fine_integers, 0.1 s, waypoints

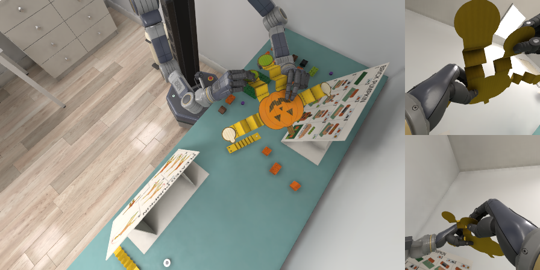R 596 -31 360, 36 93 -4, 11 0 99, 0, tips 15 42 124, 22 52 125, 5 51 125, -10 42 57, -22 41 51. L 713 47 340, 78 -62 -11, -13 1 -99, 0, tips 15 -39 124, 23 -50 125, 6 -48 124, -10 -40 60, -20 -39 54. Base. Camera 910 -362 920, -35 14 -93, 47 88 -4
59631,-3139,35980,5023,20869,20437,0,1469,4160,12377,2207,5222,12492,506,5118,12471,-1019,4197,5669,-2159,4105,5139,71258,4696,34041,-9418,17763,-16563,0,1533,-3904,12365,2324,-4987,12518,586,-4838,12441,-963,-4025,5956,-2002,-3862,5390,0,0,0

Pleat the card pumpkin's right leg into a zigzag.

60248,-3169,36460,6756,21495,20689,53,1903,7240,10721,1995,3730,11799,499,3617,11588,-1009,4290,5575,-2137,4153,5085,71211,4637,33998,-9465,17662,-16524,0,1914,-6915,10838,1851,-3323,11769,433,-3446,11646,-987,-4050,5912,-1922,-3848,5403,-15,38,5
